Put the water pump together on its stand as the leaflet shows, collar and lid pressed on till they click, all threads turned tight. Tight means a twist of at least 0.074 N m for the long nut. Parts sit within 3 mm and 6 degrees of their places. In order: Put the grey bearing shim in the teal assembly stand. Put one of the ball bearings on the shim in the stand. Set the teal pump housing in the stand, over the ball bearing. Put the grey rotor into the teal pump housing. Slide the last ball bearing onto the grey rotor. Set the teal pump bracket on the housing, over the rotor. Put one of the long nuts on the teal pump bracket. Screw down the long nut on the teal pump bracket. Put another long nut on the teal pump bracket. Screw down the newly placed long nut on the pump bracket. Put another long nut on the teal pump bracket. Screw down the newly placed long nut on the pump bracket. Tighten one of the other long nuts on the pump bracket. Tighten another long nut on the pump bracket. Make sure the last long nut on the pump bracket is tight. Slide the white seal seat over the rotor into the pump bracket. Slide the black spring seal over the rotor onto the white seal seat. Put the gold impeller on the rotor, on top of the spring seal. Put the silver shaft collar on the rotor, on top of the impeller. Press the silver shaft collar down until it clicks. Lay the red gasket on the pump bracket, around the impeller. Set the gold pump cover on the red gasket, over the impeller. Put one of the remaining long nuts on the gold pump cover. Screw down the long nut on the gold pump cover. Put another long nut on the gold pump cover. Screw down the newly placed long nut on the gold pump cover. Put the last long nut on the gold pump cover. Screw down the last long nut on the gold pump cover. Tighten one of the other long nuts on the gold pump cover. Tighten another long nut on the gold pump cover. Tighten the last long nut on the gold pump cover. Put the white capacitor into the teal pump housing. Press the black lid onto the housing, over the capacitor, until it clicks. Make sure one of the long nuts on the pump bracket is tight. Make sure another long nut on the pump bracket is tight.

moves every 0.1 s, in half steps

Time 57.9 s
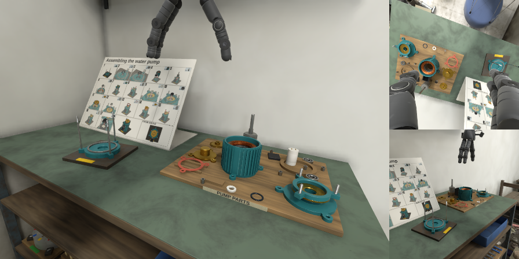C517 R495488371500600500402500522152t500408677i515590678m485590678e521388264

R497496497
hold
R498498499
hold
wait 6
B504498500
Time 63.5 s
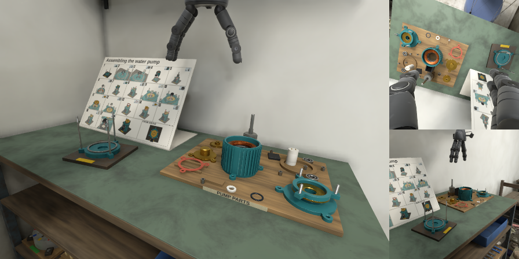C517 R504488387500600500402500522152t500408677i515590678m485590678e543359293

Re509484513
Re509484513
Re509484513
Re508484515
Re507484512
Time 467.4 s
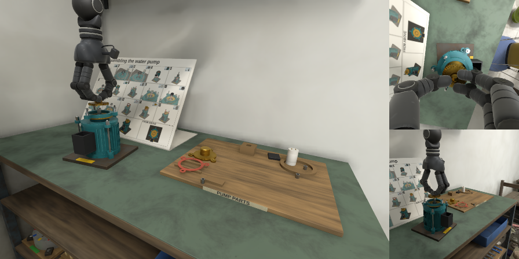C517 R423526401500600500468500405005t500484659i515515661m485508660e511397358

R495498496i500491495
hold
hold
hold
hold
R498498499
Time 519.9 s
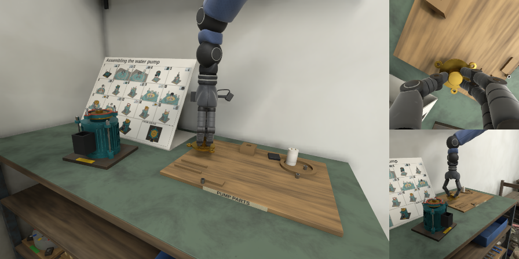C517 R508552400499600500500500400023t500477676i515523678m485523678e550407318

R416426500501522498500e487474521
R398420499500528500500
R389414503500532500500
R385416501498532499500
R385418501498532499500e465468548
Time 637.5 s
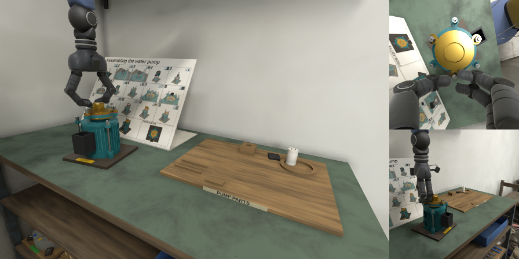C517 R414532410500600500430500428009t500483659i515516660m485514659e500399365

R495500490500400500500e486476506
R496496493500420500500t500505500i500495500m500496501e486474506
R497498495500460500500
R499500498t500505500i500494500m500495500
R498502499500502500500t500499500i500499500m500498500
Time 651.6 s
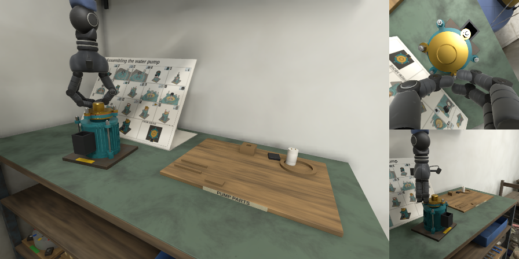C517 R415533410500600500408500460000t500488658i515514660m485503655e502404364

R496496499500512500500t500513492i500486493m500496499
R498496499500536500500t500515490i500484492m500497499
R500498500500554500500t500517488i500482490m500495497
R501498498500562500500t500518487i500480489m500493496e506520495
R499498498501552498500t500519486i500479488
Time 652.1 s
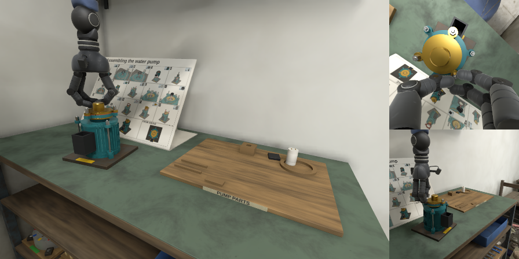C517 R416533411500600500400500494000t500489658i515514661m485501655e503407363

R497498495501526498500t500520485i500477487m500491495
Rt500512493i500487494m500495498
R495498496500498500500t500501500i500499500m500500499
R495496494t500498500i500501500m500502500
R495496494500496500500t500497500i500503500m500504500
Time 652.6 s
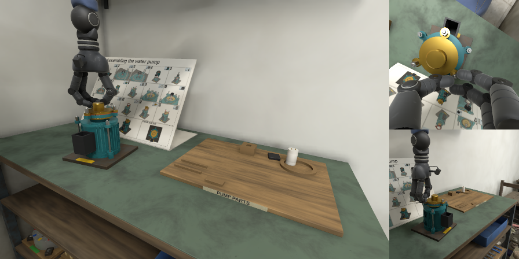C517 R416532411500600500400500504000t500488659i515515662m485502656e503408363

R495496496500478500500t500496499i500504499m500504499
R494496498500446500500i500504500m500504500
R492496498500420500500t500497499i500501500e489476507
R492496498500412500500t500499500i500498499m500507502e487470509
R493496496500410500500i500497499m500507503e487472509
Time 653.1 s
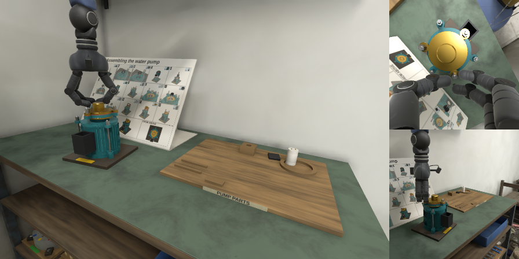C517 R414532410500600500412500453006t500483658i515518661m485507656e501403364

R493500494500410500500m500507503e489476507
R493498494500410500500m500504503e489474507
R495496494500410500500e490474505
R496494493500428500500m500501501
R497494495500462500500
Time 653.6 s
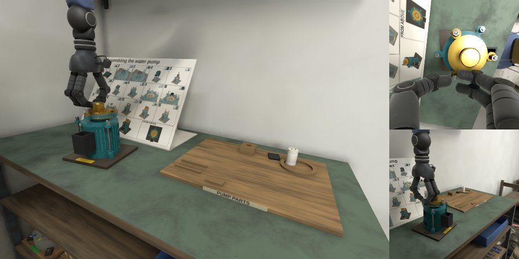C517 R413532409500600500472500404009t500484658i515516660m485514660e498396366

Rm500501500
hold
hold
hold
R496498501500498500500
R494500500t500504500i500496500m500496500
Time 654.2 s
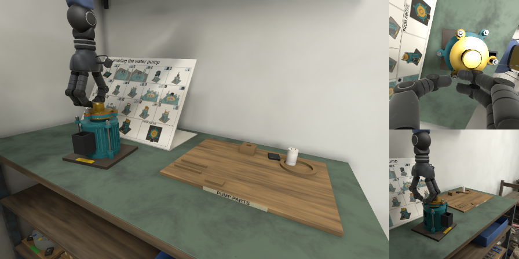C517 R413532409500600500478500403009t500484658i515516660m485515660e498395366

R494500498500498500500t500505500i500495500m500495500
Ri500498500m500495500
R498498499t500504500i500501499m500495500
Rt500502498i500496498m500498499
Rt500509493i500489494m500493495
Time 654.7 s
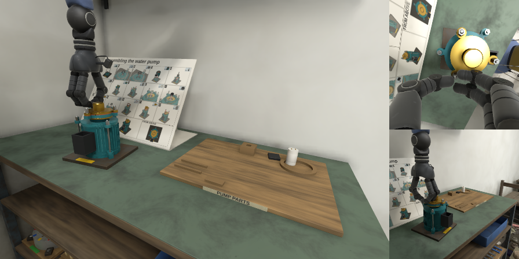C517 R413532409500600500478500402000t500489659i515514660m485509660e498395366

Rt500513490i500485492m500491493
Rt500510493i500488494m500495496
R498498499500504500500t500508495i500488495m500499500
R498498499500522500500m500500501
R499498502501542498500
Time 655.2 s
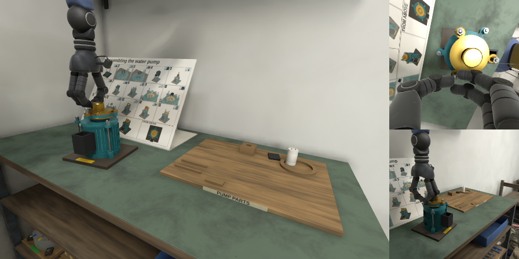C517 R413532409499600500472500404000t500489658i515514661m485503656e498396366

R499498502501552498500t500510494i500487494m500498500
R500498500500550500500
R500498500500530500500t500511493i500485493m500497499
Rt500509494i500488494
Rt500503498i500496498m500499499
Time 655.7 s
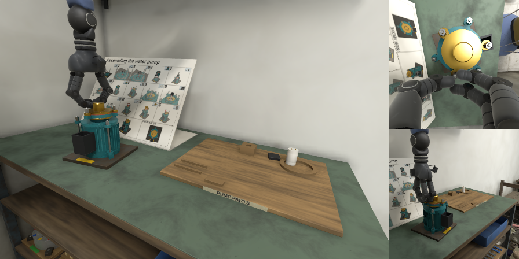C517 R413533410500600500442500418000t500490658i515514661m485502656e499400365

R499496496500496500500t500499500i500501500m500501500
Rt500497500i500502500m500503500
R499494498500488500500t500496500i500503500m500504500e498490501
R495494494500456500500t500496499i500503499m500504500
R493496494500428500500t500497500
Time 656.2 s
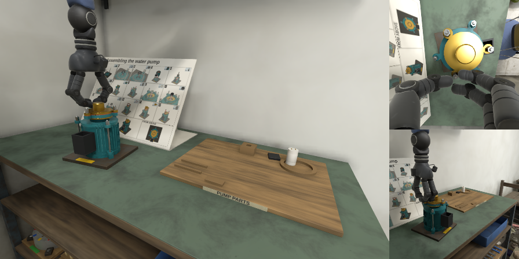C517 R413532410500600500455500410004t500486658i515517661m485506656e499397366

R495498494500446500500i500500499m500505501
R497498497500480500500i500497500m500506503
R499498498m500506503
Ri500498500
Rt500497500i500502499m500505501
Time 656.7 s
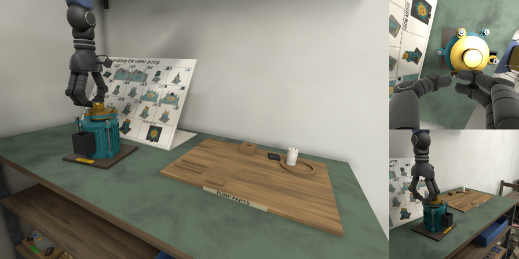C517 R413532409500600500478500402008t500484658i515516660m485513659e498396366

R499496498i500502500
R502492494500504500500
R506472493500522500500
R512456493500546500500e520484487
R519460493500572500500
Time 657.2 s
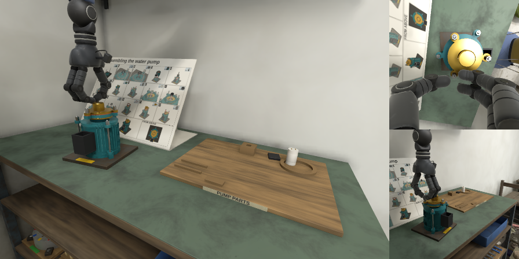C517 R415527408499600500462500408013t500481658i515517660m485517660e501393364

R526474491500590500500
R528484490500598500500
R530484490498598499500e533518479
R526488491498598499500e529516486
R526492491499600498500e528522483
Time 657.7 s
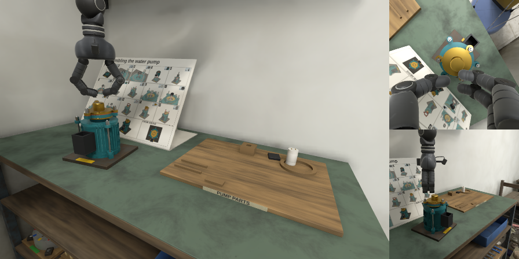C517 R423523406500600500404500472013t500481658i515517660m485517660e511398358

R526496491501600498500e528526481
R530508490500602500500e532532478
R530510490500602500500
R530508490500602500500
R526510489500598500500e524520482
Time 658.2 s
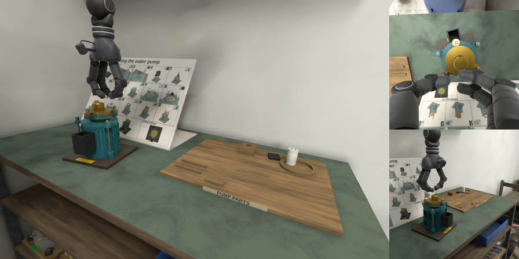C517 R432524404500600500422500563013t500481658i515517660m485517660e519405352

R521510492501582498500e514486489
R514508494501558498500
R505500497500530500500
hold
R498496499
